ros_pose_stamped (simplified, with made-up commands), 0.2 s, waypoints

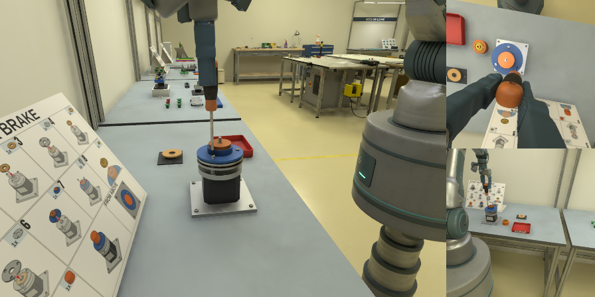R 567 298 299, -3 -1 -100, -20 98 -1, 31. Base. Camera 437 813 376, 18 -91 -38, -98 -19 0
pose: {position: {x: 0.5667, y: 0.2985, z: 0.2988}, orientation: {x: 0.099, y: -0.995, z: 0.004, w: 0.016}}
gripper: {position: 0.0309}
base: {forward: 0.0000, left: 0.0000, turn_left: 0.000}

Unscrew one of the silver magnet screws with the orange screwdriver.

pose: {position: {x: 0.5598, y: 0.2969, z: 0.2983}, orientation: {x: 0.341, y: -0.940, z: 0.008, w: 0.015}}
gripper: {position: 0.0216}
base: {forward: -0.0001, left: -0.0002, turn_left: 0.000}
